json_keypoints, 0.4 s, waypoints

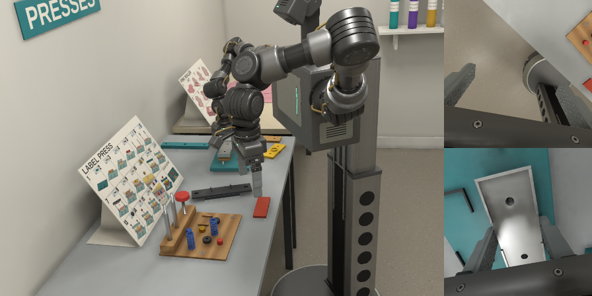R 261 -470 836, 1 0 -100, 91 -42 0, 55. L 413 434 1168, 0 0 -100, 0 -100 0, 110. Base. Camera 695 1442 1759, -19 -88 -43, -96 25 -9
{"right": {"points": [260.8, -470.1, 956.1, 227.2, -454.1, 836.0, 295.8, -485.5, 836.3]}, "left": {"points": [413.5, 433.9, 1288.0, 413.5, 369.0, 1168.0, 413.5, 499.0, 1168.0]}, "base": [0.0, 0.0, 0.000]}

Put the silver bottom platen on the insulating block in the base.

{"right": {"points": [260.9, -469.4, 949.6, 231.9, -455.7, 829.5, 291.4, -482.9, 829.8]}, "left": {"points": [413.4, 434.3, 1287.9, 413.4, 369.3, 1167.9, 413.4, 499.3, 1167.9]}}
